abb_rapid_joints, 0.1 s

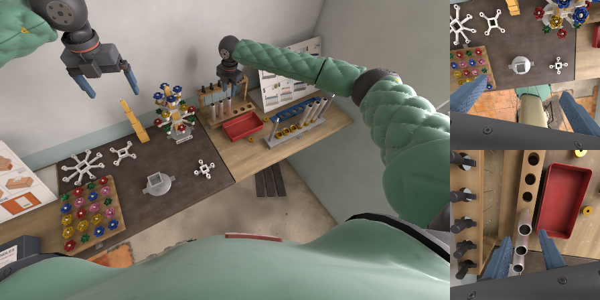R joints 66 32 -79 87 69 -87 100, 843 -108 202, 0 0 -100, -72 -69 0, 40. L joints 74 60 -68 130 -91 102 -111, 588 254 463, 0 0 -100, 0 -100 0, 110. Torso joints 945. Base. Camera 135 -4 839, 52 -6 -85, -12 -99 0
T_ROB_R: MoveAbsJ [65.9,31.5,-78.7,87.3,69.2,-87.1,100.4], vmax, fine, tool0;
T_ROB_R: g_MoveTo 39.8;
T_ROB_L: MoveAbsJ [74.3,60.0,-67.6,130.5,-90.6,101.5,-111.1], vmax, fine, tool0;
T_ROB_L: g_MoveTo 110.0;
Set_torso [944.9];
Set_base [0.0,0.0,0.0];

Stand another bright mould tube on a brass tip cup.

T_ROB_R: MoveAbsJ [64.9,31.0,-78.9,86.3,68.2,-85.9,100.1], vmax, fine, tool0;
T_ROB_L: MoveAbsJ [74.4,59.9,-67.6,130.5,-90.6,101.5,-111.0], vmax, fine, tool0;
